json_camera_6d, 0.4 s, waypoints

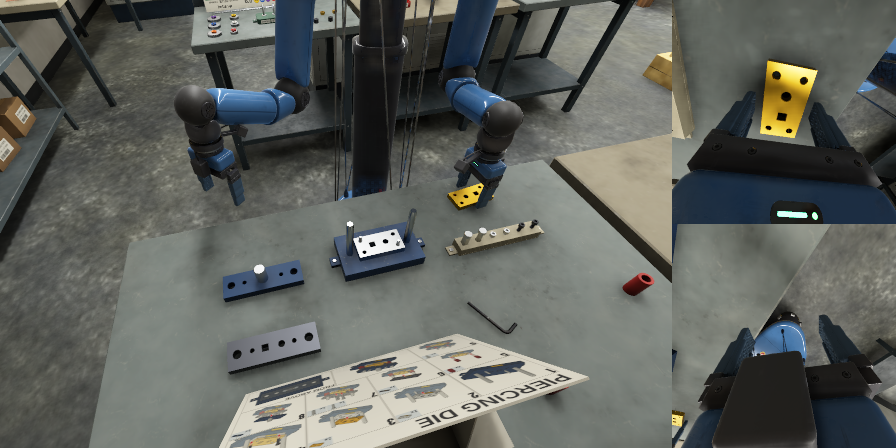R -280 -80 793, -1 68 73, -86 -38 34, 94. L 367 -85 865, 3 64 77, -35 -71 61, 76. Base. Camera 645, -3 -64 -77
{"right": {"position": [-0.280, -0.080, 0.793], "rotation": [-0.510, 0.624, -0.592, -0.860, -0.379, 0.342], "gripper": 0.094}, "left": {"position": [0.367, -0.085, 0.865], "rotation": [-0.935, 0.290, -0.206, -0.354, -0.712, 0.606], "gripper": 0.076}, "base": [0.000, 0.000, 0.000]}

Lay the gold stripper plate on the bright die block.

{"right": {"position": [-0.280, -0.079, 0.793], "rotation": [-0.510, 0.624, -0.592, -0.860, -0.379, 0.342], "gripper": 0.094}, "left": {"position": [0.367, -0.080, 0.870], "rotation": [-0.929, 0.296, -0.220, -0.368, -0.708, 0.603], "gripper": 0.036}, "base": [0.000, 0.000, 0.000]}
